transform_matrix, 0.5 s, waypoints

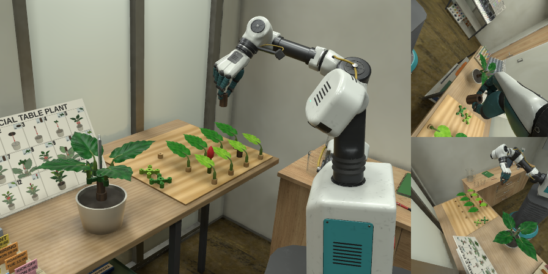R 434 -408 390, 25 -10 -96, 36 93 0, 8, tips 15 31 124, 15 63 125, 7 45 63, -10 42 56, -22 41 51. Base. Camera 86 877 823, 27 -87 -40, -95 -32 6
matrix: -0.899 0.358 0.253 0.434 0.345 0.934 -0.095 -0.408 -0.271 0.002 -0.963 0.390; gripper: 0.008; thumb: 0.015 0.031 0.124; index: 0.015 0.063 0.125; middle: 0.007 0.045 0.063; ring: -0.010 0.042 0.056; little: -0.022 0.041 0.051
base: 0.000 0.000 0.000

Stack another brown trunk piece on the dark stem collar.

matrix: -0.898 0.358 0.256 0.431 0.345 0.934 -0.095 -0.408 -0.273 0.003 -0.962 0.390; gripper: 0.000; thumb: 0.017 0.053 0.116; index: 0.019 0.041 0.117; ring: -0.010 0.043 0.056; little: -0.021 0.041 0.051
base: 0.027 -0.012 0.097
